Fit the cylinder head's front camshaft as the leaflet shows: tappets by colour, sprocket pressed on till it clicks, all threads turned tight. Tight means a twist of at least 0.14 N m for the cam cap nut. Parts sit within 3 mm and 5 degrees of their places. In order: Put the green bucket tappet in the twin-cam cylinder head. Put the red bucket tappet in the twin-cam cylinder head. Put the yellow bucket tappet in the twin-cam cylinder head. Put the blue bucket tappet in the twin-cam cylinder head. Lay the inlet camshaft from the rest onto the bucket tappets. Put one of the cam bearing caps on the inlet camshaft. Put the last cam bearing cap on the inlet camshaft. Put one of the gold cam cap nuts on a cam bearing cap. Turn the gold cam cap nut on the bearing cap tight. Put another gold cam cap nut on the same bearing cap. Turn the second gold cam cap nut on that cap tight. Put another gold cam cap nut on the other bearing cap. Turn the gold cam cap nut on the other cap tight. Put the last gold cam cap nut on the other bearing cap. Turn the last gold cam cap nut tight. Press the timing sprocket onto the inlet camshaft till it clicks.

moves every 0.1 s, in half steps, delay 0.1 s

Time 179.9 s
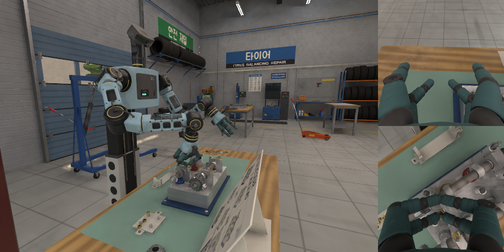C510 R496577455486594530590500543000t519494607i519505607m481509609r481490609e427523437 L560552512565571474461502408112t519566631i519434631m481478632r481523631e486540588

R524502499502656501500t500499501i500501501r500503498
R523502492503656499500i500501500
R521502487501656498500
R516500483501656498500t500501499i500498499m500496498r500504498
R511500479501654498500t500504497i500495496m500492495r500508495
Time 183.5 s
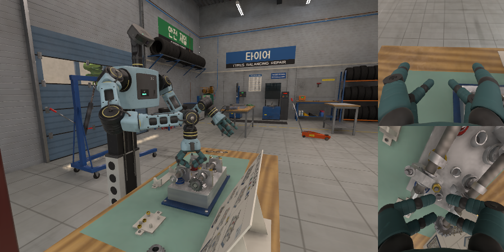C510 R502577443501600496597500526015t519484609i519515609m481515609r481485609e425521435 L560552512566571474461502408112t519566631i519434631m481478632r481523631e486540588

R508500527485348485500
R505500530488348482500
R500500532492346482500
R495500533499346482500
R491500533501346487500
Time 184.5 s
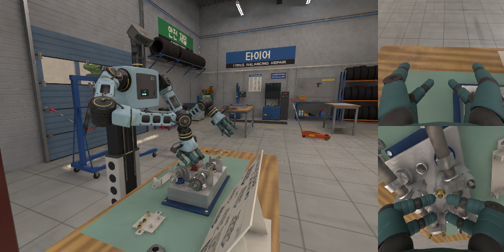C510 R502578454515597518424500565015t519484609i519515609m481515609r481485609e420513428 L560552512565571474461502408112t519566631i519434631m481478632r481523631e486540588

hold
hold
hold
hold
R499500502t500505500i500495500m500495500r500505500
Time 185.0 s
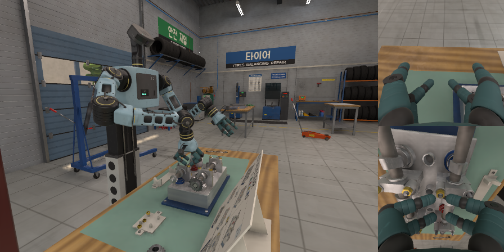C510 R500578455508597522406500533015t519484609i519515609m481515609r481485609e422512428 L560552512565571474461502408112t519566631i519434631m481478632r481523631e486540588

R499502502
Rt500505500i500495500m500495500
R499502502500508500500t500505500i500495500m500495500r500505500
R505500498500548500500t500501500i500495500m500495500r500505500
R511502494500594500500t500499500i500501500m500495500r500505500
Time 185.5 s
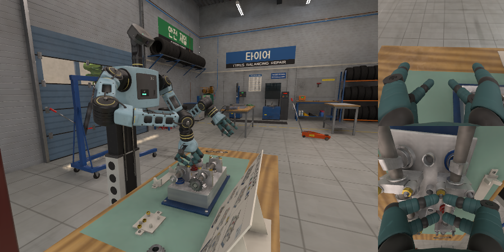C510 R501578455509597522406500535003t519490609i519510609m481509609r481491609e422512428 L560552512565571474461502408112t519566631i519434631m481478632r481523631e486540588

R514502486500630500500t500501500i500499500m500499500r500501500
R514502482500644500500t500508494i500490492m500491492r500509492
R511502479500650500500t500514488i500481482m500483482r500517482
R507502479501652498500t500518482i500476472m500479474r500521474e496516509
R501502477501652498500m500480478r500520478
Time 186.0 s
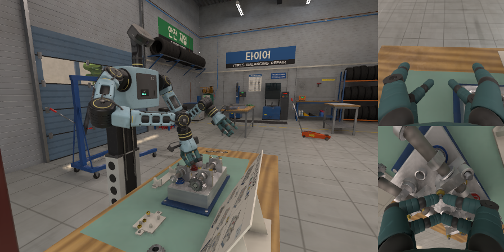C510 R504578451522597506469501595004t519490609i519510609m481505607r481495607e418515428 L560552512565571474461502408112t519566631i519434631m481478632r481523631e486540588

R495502476501652498500i500476473r500519479
R489502478501652498500t500517484
R484502481498652499500
R481502483498652499500
R477502488498652499500
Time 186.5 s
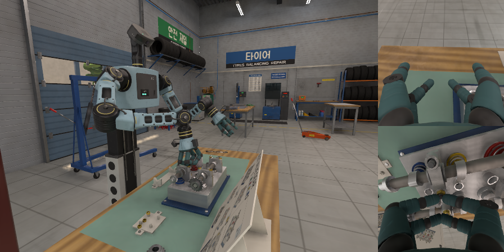C510 R503578446517597483568501573003t519491609i519510609m481505606r481496606e420519432 L560552512565571474461502408112t519566631i519434631m481478632r481523631e486540588

R475502492498652499500
R473502498498652499500
R472502504498652499500
R473502508498652499500
R475502513500652500500
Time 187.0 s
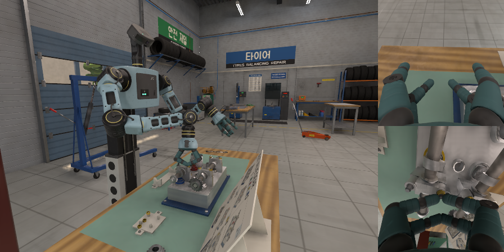C510 R497578444494597476597500476003t519491609i519510609m481505606r481496606e425527440 L560552512565571474461502408112t519566631i519434631m481478632r481523631e486540587

R478502517500644500500e523526544
R483502515499604502500
R490502509499558502500
hold
hold
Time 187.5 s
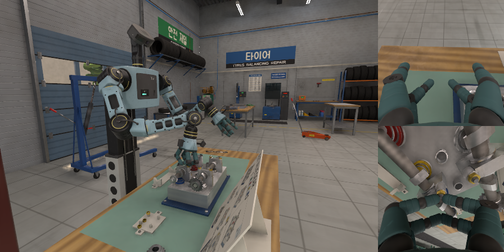C510 R494578447479597487553500415003t519491609i519510609m481505606r481496606e429531448 L560552512565571474461502408112t519566631i519434631m481478632r481523631e486540588

hold
hold
R496502505500520500500
R494502508500540500500
R494502510499558502500
R493502512499564502500
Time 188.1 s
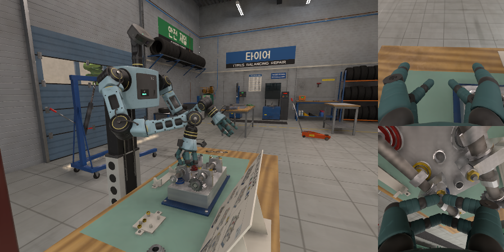C510 R494578447479597489544500410003t519491609i519510609m481505606r481496606e429532449 L560552512565571474461502408112t519566631i519434631m481478632r481523631e486540588

R495502513499564502500e507508514
R495502513500564500500e504504506
R497502514500564500500e503502503
R497502514500566500500e502502505
R499502513500566500500e503504508
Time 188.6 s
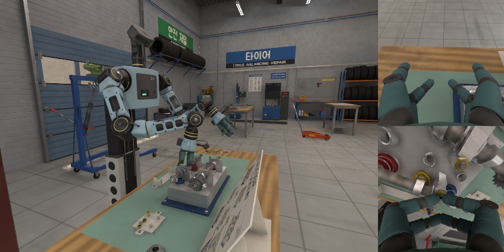C510 R493578450476597499502500400003t519491609i519510609m481505606r481496606e430534451 L560552512565571474461502408112t519566631i519434631m481478632r481523631e486540588

R499502513500566500500e502506512
R499502513500564500500e501506509
R502502512500564500500e498500499
R502502512500564500500e496496490
R502502512502562501500e494492482
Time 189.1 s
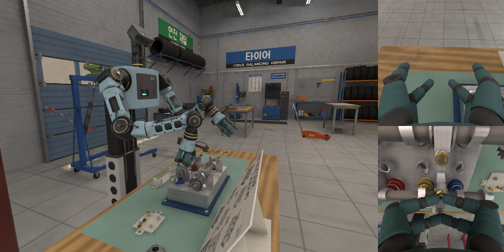C510 R494578452479597510457500410003t519491609i519510609m481505606r481496606e430535453 L560552512565571474461502408112t519566631i519434631m481478632r481523631e486540588

R501502509501546503500e495494485
R500502506
hold
R497502503500504500500
hold
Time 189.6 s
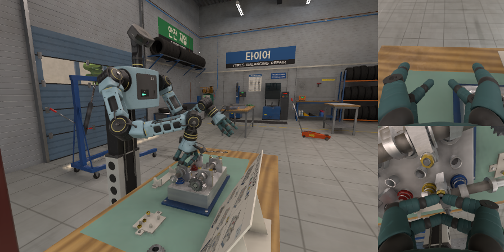C510 R494578453482597515434499425003t519491609i519510609m481505606r481496606e429534450 L560552512565571474461502408112t519566631i519434631m481478632r481523631e486540588

hold
hold
R497498501500500500500
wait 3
Rt500511491i500483484m500487488r500513488
R498500504t500502499i500497498m500498498r500502498
R497500503500504500500t500498500i500502500m500502500r500498500e502494494
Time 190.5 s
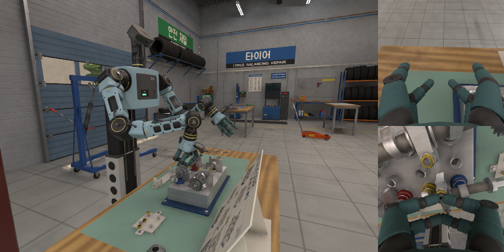C510 R494578453482597515434500425003t519491609i519510609m481505606r481495606e428534450 L560552512565571474461502408112t519566631i519434631m481478632r481523631e486540588

Rt500496500i500504500m500505500r500495500e500494494
Rt500491500i500509500m500510500r500490500
R499500502t500490500i500509500m500511501r500489501
Rt500495500i500505500m500509502r500491502
hold
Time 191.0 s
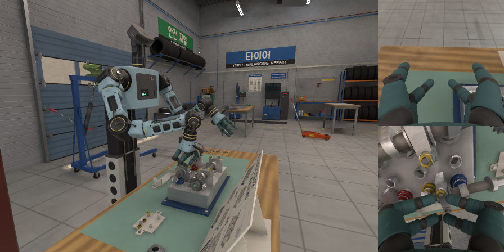C510 R494578454482597516433500426017t519483609i519516609m481513607r481487607e428533449 L560552512565571474461502408112t519566631i519434631m481478632r481523631e486540588

hold
Rr500499501
Re502492490
R497496501
Re503488482
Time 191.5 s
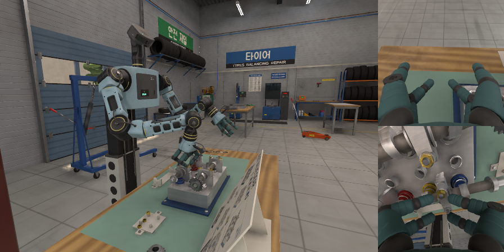C510 R494578454482597516433500426020t519482609i519518609m481518609r481482609e428533449 L560552512565571474461502408112t519566631i519434631m481478632r481523631e486540588

hold
Re503490486
R499498502
hold
hold
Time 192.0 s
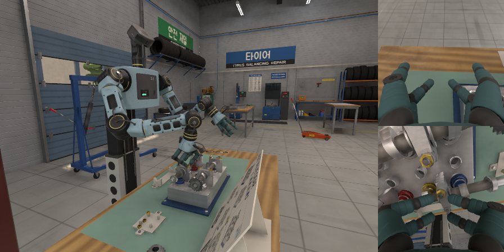C510 R494578454482597516433500426020t519482609i519518609m481518609r481482609e428531446 L560552512565571474461502408112t519566631i519434631m481478632r481523631e486540587

R496476498e502488486
R489458489496498498500e494476467
R470456457492494492500e462460439
R445468423486490486500e428458429
R424484395484488481500e395456429
